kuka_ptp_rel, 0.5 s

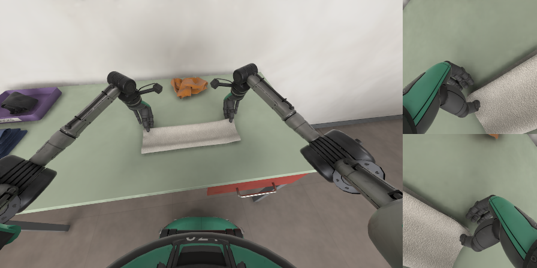R joints 60 21 -47 71 43 -90 24, 577 -130 830, -42 -6 -91, 90 13 -42, 36, tips 15 21 124, 21 72 126, 4 72 125, -13 72 122, -27 75 110. L joints 49 40 -40 91 47 -94 38, 522 233 832, -43 -6 -90, -89 -13 43, 36, tips 15 -21 124, 21 -72 126, 4 -72 125, -13 -72 122, -28 -75 109. Torso joints 245. Base. Head 0 46. Camera 133 0 1289, 60 0 -80, 0 -100 0

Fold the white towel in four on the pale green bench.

R: PTP_REL {A1 0.60, A2 -0.31, A3 0.11, A4 -0.60, A5 0.08, A6 -0.26, A7 -0.26}
R: GRIP(35.3)
L: PTP_REL {A1 0.55, A2 -0.28, A3 0.03, A4 -0.49, A5 0.05, A6 -0.29, A7 -0.25}
L: GRIP(35.6)
